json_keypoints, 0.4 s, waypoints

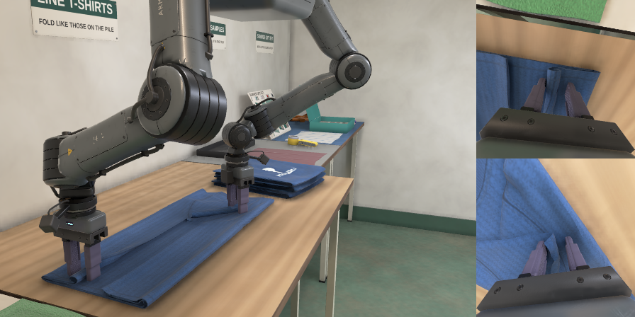R 137 -220 23, -3 1 -100, -88 46 3, 38. L 252 261 19, 0 0 -100, 100 0 0, 40. Base. Camera -364 853 423, 41 -89 -21, -91 -42 0
{"right": {"points": [140.0, -221.8, 143.0, 162.5, -233.6, 22.2, 111.4, -206.8, 23.9]}, "left": {"points": [251.9, 261.2, 139.1, 281.8, 261.0, 19.2, 222.1, 260.7, 19.1]}, "base": [0.0, 0.0, 0.000]}

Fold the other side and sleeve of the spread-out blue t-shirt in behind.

{"right": {"points": [127.2, -214.7, 142.7, 138.5, -220.1, 21.3, 99.8, -199.7, 24.7]}, "left": {"points": [228.6, 260.9, 138.6, 256.6, 260.6, 18.6, 200.9, 260.4, 18.6]}, "base": [0.1, 0.0, 0.000]}
